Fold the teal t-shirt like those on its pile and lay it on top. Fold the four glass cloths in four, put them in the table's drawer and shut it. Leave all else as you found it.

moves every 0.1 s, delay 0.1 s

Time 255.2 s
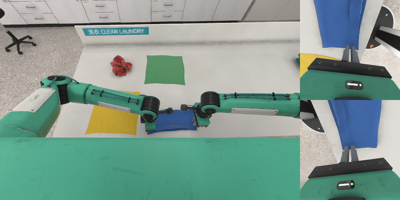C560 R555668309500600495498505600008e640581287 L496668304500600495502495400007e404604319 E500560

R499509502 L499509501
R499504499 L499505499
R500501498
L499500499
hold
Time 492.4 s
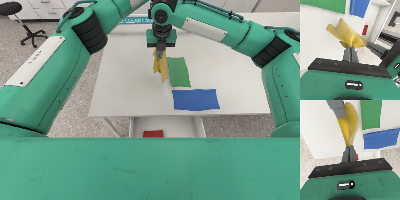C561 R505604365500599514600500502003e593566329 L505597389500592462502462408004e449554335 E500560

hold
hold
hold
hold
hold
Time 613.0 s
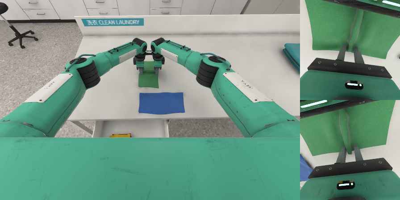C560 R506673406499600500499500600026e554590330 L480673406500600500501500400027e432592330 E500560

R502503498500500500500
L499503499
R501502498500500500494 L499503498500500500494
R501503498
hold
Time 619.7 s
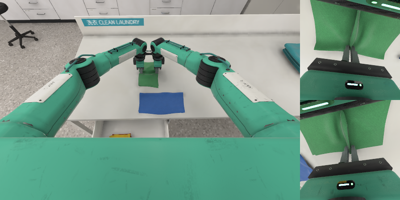C561 R506673406500600500498500600009e554590330 L480673406501600500502500400006e432592330 E500560

R502500497 L499500498
R501499498 L499499499
R501498498 L499498498500500501495
L499498498
R501498498500500500495
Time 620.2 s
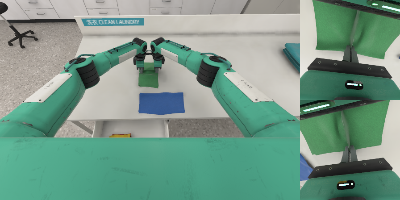C561 R506673406500600500498500600004e555590330 L480672406500600500502500400003e432591329 E500560

hold
hold
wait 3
R501493498 L499493498
R501486498 L499486498
R501479498 L499479499
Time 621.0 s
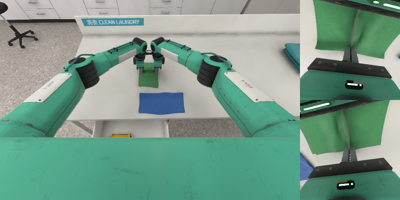C561 R506672405500600500498500600003e556589330 L480671406500600500502500400003e431591329 E500560

R501476498 L499477498
R501480498 L500480498
R500486498 L500486499
R500493499 L499493499
R501497499
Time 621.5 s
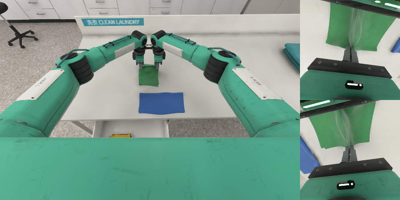C561 R506662405500600500498500600003e561585332 L480661406500600500502500400003e427587331 E500560

hold
hold
R500490498 L500490498
R500480497501500500500 L499480497
R500471496 L499471496
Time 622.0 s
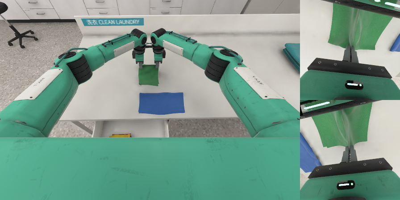C561 R506659405500600500498500600003e561584332 L480658405500600500501500400003e426586331 E500560

R499467495e507484504 L500466494500500499500e491484504
R499464493e509483503 L499464491
R499464489500500501500e512486503 L499465487
R499467483e516488501 L499467483499500499500
R498470477e517489500 L499469478
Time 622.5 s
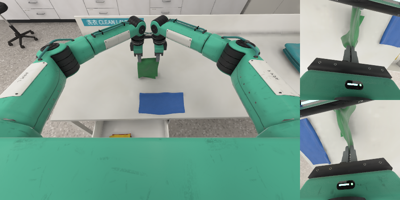C561 R506641401499600501498499600003e570576333 L480640401501600501502501400003e417579332 E500560

R498478473499500501500e518493498 L498478473499500499500
R498485470 L498486470
R497490467500500501500 L498490467500500499500
R496493463500500501500 L497493464500500499500
R496496461499500501500 L497495461499500499500
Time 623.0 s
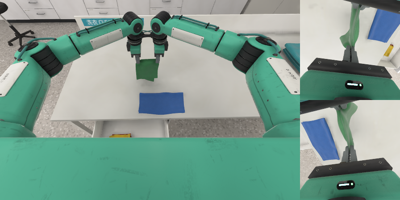C561 R504631386498600501498499600003e582573332 L478631385503600501502501400003e403576329 E500560

R496497461499500501500 L497497461499500499500
R497498462500500501500e514503495 L497498462500500499500e481502491
R497500463501500501500e513502495 L497499463501500499500
R496500463502500501500 L497500463502500500500
R496500463502500500500 L498501464502500500500
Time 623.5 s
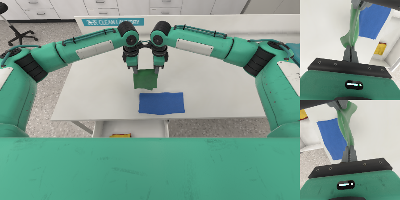C561 R503630367496600502498498600003e591574329 L477630367504600502502502400003e391578324 E500560

R497500464502500500500 L498500464
R496500464 L497499464501500499500
R497500464502500501500 L497499464502500499500
R497500464 L497499464502500500500
R497499464502500500500 L498499464502500500500
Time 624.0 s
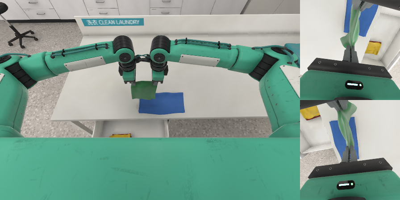C561 R501631348495600506499494600003e596577326 L475630348505600506502506400003e383580319 E500560

R497499465502500500500e500501500 L498500464502500500500e492501495
R497501464502500500500 L498501463502500500500
R498503462502500500500 L498502462502500500500
R498507461502500500500 L499506462502500500500
R498510463502500500500 L499510462502501500500
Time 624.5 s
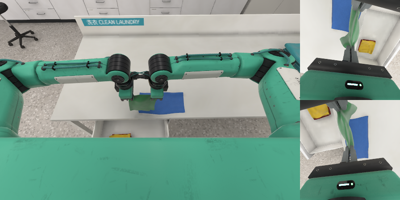C561 R500632326495599511499489599003e596579326 L474631326505599511502511401003e378582316 E500560

R499512468503500500500 L499512468502500500500
R499515474503500500500 L500515474502500500500
R500522481503500500500 L501521480503500500500
R501528486503500500500 L501528485504500500500
R501533489504500500500 L501533489504500500500
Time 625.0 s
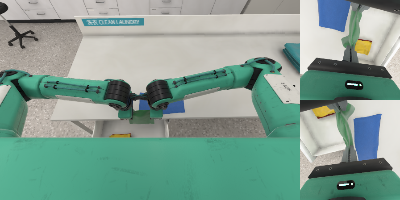C560 R499641312495599516499484599003e593587325 L473641311506599516502516401003e378590313 E500560

R500537492504500500500 L500537492504500500500
R500537496503500500500e500517492 L500537496503500500500
R501535499503500501500e501514492 L500535499503500500500
R501534501503500501500e501514492 L501534501503500500500
R501534501502500500500 L501534501502500500500
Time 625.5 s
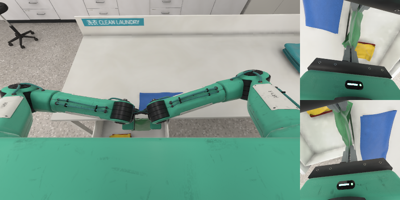C560 R499662309494597522499478597003e592597321 L473661309505597522502522402003e379600307 E500560

R500535502502500500500 L500534502502500500500e502510494
R500533504503500500500 L499533503503500500500
R501526504 L500526503
R501518503 L500517502
R501508501 L500508501
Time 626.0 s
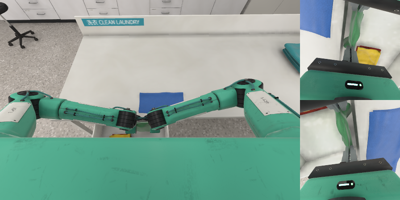C560 R499679311495597526499474597003e591605317 L473678311505597525502525403003e380607303 E500560

R500501499 L500502500501500500500
R500499499
R500499499501500500500
hold
hold
